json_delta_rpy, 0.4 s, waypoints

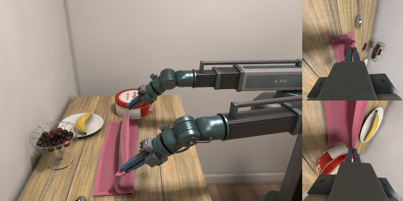R 496 -707 955, 28 -69 -67, 58 -43 69, 4. L 774 -421 954, 40 -63 -67, 52 -45 73, 4. Camera 1157 42 1499, -65 -61 -46, -68 73 0

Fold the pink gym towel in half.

{"right": {"position": {"x": -39.3, "y": 39.2, "z": 18.5}, "rotation": {"roll": -5.4, "pitch": -2.4, "yaw": 0.1}, "grip": 0.00}, "left": {"position": {"x": -37.4, "y": 37.1, "z": 18.5}, "rotation": {"roll": -4.8, "pitch": -3.3, "yaw": 0.1}, "grip": 0.00}}
